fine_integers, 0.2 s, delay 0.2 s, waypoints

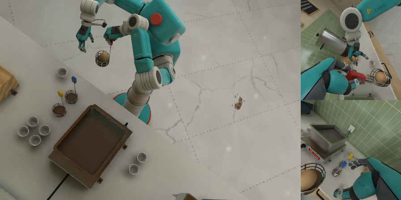R 346 -16 319, -23 21 -95, 68 73 0, 50, tips 10 1 82, 16 61 83, 5 61 83, -6 27 43, -14 26 39. L 258 12 411, 4 -1 -100, -97 25 -4, 9, tips 10 -20 82, 13 -40 83, 3 -40 83, -8 -33 80, -19 -34 73. Camera 414 584 1295, -28 -31 -91, -96 18 23
34585,-1650,31850,-10400,-26507,-1593,5006,967,89,8211,1599,6076,8298,457,6095,8283,-607,2693,4309,-1426,2584,3929,25823,1233,41073,-19052,24667,-483,944,972,-2033,8195,1275,-3962,8338,288,-3971,8283,-812,-3266,8039,-1850,-3402,7253

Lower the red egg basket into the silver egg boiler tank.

34636,-1591,31827,-10476,-26481,-1716,5042,972,64,8209,1605,6092,8297,454,6111,8283,-606,2693,4315,-1439,2632,3884,28332,12858,41125,-18994,24711,-502,0,1027,-3419,7704,1344,-3002,7922,255,-3431,8082,-812,-3346,8037,-1834,-3488,7252
